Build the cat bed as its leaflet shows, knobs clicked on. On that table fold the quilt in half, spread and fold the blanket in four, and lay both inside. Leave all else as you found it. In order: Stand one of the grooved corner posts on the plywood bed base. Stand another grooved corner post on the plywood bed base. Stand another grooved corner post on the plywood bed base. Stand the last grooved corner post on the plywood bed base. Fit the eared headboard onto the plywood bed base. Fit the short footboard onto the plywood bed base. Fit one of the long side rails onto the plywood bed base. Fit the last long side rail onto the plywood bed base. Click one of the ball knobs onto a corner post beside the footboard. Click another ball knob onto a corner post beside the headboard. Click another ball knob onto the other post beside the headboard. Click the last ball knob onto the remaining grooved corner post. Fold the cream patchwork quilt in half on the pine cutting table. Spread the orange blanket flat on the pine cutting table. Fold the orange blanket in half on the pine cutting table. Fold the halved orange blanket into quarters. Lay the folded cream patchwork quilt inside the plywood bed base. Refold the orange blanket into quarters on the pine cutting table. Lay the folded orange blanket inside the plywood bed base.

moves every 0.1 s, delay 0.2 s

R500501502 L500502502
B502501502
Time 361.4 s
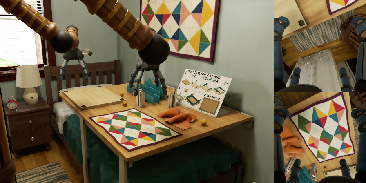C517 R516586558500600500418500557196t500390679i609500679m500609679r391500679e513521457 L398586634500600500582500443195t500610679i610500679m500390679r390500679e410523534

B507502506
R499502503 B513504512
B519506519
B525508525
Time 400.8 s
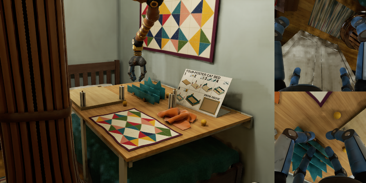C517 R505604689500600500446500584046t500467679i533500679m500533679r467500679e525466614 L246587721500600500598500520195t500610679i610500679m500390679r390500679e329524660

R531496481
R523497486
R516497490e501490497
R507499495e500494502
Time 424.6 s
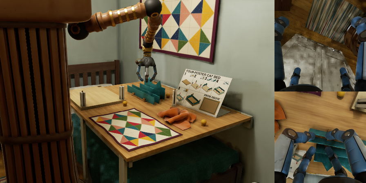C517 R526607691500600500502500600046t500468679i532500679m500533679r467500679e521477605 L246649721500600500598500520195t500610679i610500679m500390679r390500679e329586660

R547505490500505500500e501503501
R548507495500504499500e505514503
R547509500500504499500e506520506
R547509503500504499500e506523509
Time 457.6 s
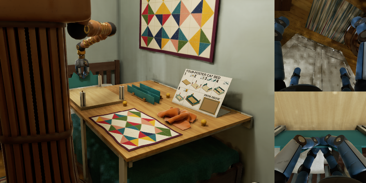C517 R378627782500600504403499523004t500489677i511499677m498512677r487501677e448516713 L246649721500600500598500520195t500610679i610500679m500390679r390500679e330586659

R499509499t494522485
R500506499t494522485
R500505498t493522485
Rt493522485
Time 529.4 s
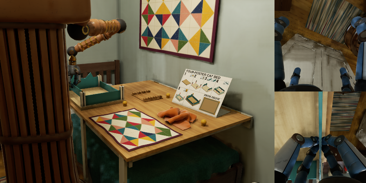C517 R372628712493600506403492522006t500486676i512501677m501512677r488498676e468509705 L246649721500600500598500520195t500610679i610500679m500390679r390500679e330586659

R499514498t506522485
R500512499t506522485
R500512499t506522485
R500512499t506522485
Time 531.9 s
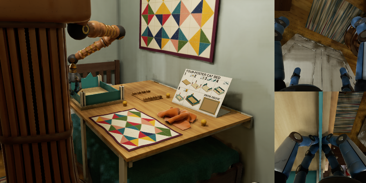C517 R372642712493600506403492522023t500477677i520501677m501520677r481497676e466520706 L246649721500600500598500520195t500610679i610500679m500390679r390500679e330586659

R499500499i504500501r496501501
R500493499t500500501i502500500r498501500
R500485499t500499500
R500475499i501500500r499500500
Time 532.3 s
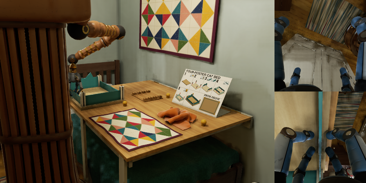C517 R372642712493600506403492522050t500465679i535500678m500535678r466500679e467519705 L246649721500600500598500520195t500610679i610500679m500390679r390500679e330586659

R501466499m500501501e504471499 Le497498503
R505458500e508463495
R509457497e513463491
R524469492499501499500e521468485
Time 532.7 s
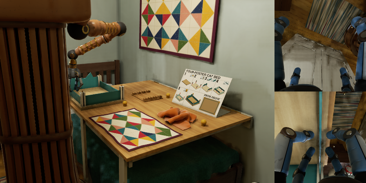C517 R373628713493600506403492522052t500464679i536500678m500535679r465500678e470507704 L246649721500600500598500520195t500610679i610500679m500390679r390500679e330587660

R539483488499502498500
R546494485
R547498484499501499500
R548500485498502499500e534485468
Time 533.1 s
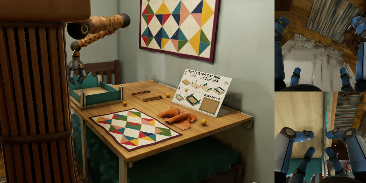C517 R383617710494600506403493523052t500464679i536500678m500536679r465500679e478498698 L246649721500600500598500520195t500610679i610500679m500390679r390500679e330586659

R547500485498502498500e531481468
R546499485e530482465
R547499484499501498500e529482463
R548499484499502498500e525481462
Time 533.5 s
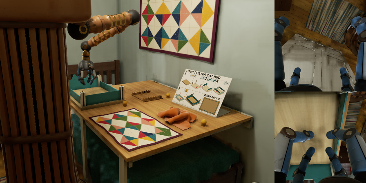C517 R407616702496600504403495526052t500464679i536500678m500536679r465500679e498490678 L246649721500600500598500520195t500610679i610500679m500390679r390500679e330586660

R547499484499502499500e523480460
R547499484499502499500e521483458
R547499485499502498500e527496451
R547499484498502498500e530509444
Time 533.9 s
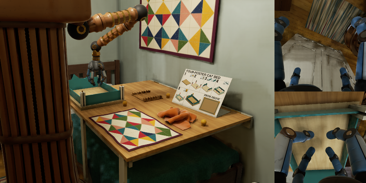C517 R428615695497600503404496528052t500464679i536500678m500536679r465500679e509483659 L246649721500600500598500520195t500610679i610500679m500390679r390500679e330586660

R547500484e525506444
R547501485499501498500e516495452
R546504486499502498500e509489460
R544513491e506495470
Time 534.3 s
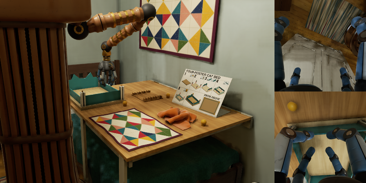C517 R447614689499600501405498530052t500464679i536500678m500536679r465500679e518485639 L246649721500600500598500520195t500610679i610500679m500390679r390500679e329586660

R541523496
R539531499
R535534500e503512497
R526534499e501513505
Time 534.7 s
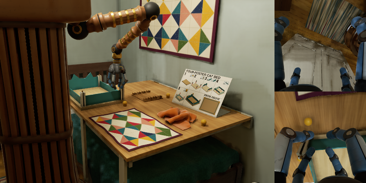C517 R469622684500600500405500532052t500464679i536500678m500536679r465500679e523488622 L246649721500600500598500520195t500610679i610500679m500390679r390500679e329586660

R516532500e502516507
R507526499e502519505
R501518498e501515504
R499510499
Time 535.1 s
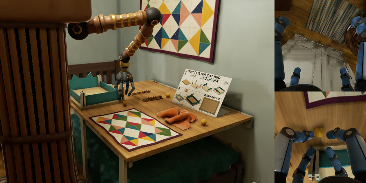C517 R480637684500600500405500532052t500464679i536500678m500536679r465500679e524495624 L246649721500600500598500520195t500610679i610500679m500390679r390500679e329586660

hold
hold
hold
hold
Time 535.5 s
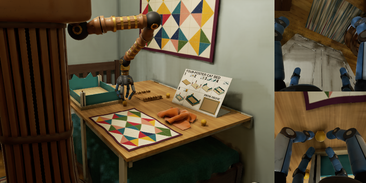C517 R480640684500600500405500532052t500464679i536500678m500536679r465500679e524498624 L246649721500600500598500520195t500610679i610500679m500390679r390500679e329586660

R499504499t500502500i498500500m500497499r502500500
R499508498t500502499i497500499m500495498r503500499
R499512498t500508497i489500496m500487495r511500496
R500514499t500501500i499500500m500499500r501500500
R500516499t500504499i493500498m500494498r507500498
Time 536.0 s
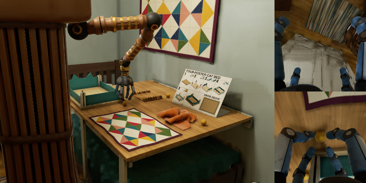C517 R480643684500600500405500532047t500466678i534500678m500532678r467500678e524501625 L246649721500600500598500520195t500610679i610500679m500390679r390500679e329586660

R499516499t500497502i504500502m500505502r496500502
R499513499t500501500i498500500m500498500r502500500
R499509499t500498501i504500502m500505502r495500502
Rt500499501
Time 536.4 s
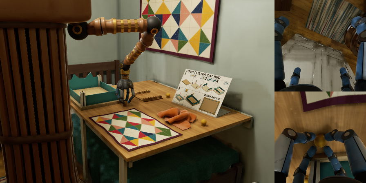C517 R480649684500600500405500532039t500469677i529500677m500528677r472500677e525506625 L246649721500600500598500520195t500610679i610500679m500390679r390500679e329586660

hold
hold
hold
R500502499
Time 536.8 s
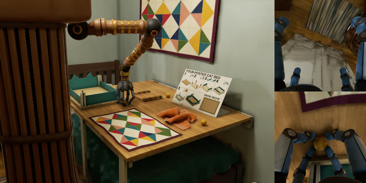C517 R480651684500600500405500532046t500467679i532500678m500532678r467500679e525508626 L246649721500600500598500520195t500610679i610500679m500390679r390500679e329586660

R500503499
hold
R499501499
hold
hold
